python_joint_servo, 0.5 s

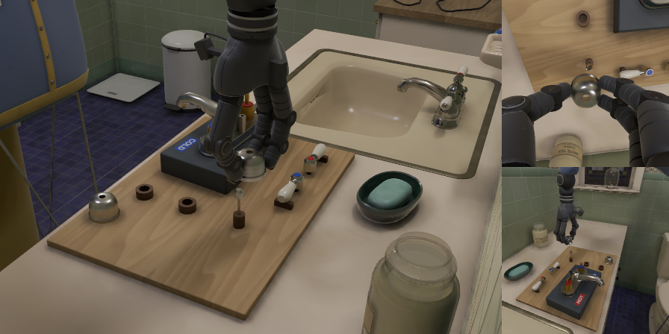R joints 122 27 -115 110 -71 23 88, 711 -88 141, 0 1 -100, 14 99 1, 36, tips 0 -31 176, 15 28 178, -15 28 178. Torso joints 540. Camera 1051 -683 543, -42 74 -52, 86 51 3
arm.servo_j([2.129, 0.480, -2.008, 1.922, -1.242, 0.403, 1.544])
arm.gripper.move(0.036)
arm.move_thumb(0.000, -0.031, 0.176)
arm.move_index(0.015, 0.028, 0.178)
arm.move_middle(-0.015, 0.028, 0.178)
torso.move(0.540)

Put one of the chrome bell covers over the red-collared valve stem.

arm.servo_j([2.175, 0.365, -1.962, 1.969, -1.199, 0.467, 1.241])
arm.gripper.move(0.021)
arm.move_thumb(0.000, -0.020, 0.173)
arm.move_index(0.015, 0.020, 0.176)
arm.move_middle(-0.015, 0.019, 0.176)
